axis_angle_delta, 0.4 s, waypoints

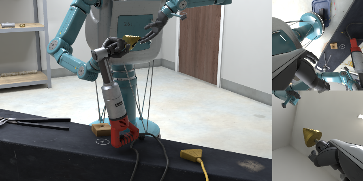R 627 -268 864, 91 40 13, -20 14 97, 0, tips 40 54 106, 19 34 78, 5 36 77. L 416 -78 877, 20 -93 -30, 68 -8 73, 78, tips 15 0 125, 21 -93 125, 4 -94 125. Camera 1962 -900 1101, -86 43 -27, 45 89 0

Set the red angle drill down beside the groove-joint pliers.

right position: -2.0 1.2 -1.0; rotation: -0.55 0.83 0.09 4.7; thumb: -0.5 1.6 -0.8; index: 0.2 0.8 -2.7; middle: 0.2 0.5 -2.7
left position: -1.9 -4.1 -0.9; rotation: -0.30 0.66 0.69 10.1; gripper: 7.6; thumb: 0.0 0.0 -0.1; index: 0.0 0.1 0.0; middle: 0.0 0.1 0.0
